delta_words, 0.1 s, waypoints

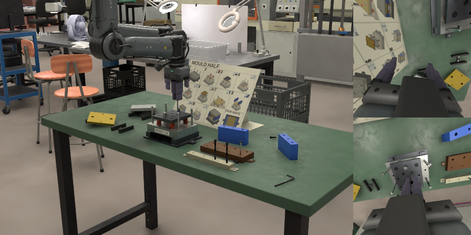R -6 449 1783, 0 100 0, 73 0 -68, 8. L -6 452 1998, 0 100 0, -90 0 -43, 80. Base. Camera 622, -1 29 96, 100 2 0

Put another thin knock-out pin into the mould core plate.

R down 5 tipaway 0 close 8 L down 1 B500500500
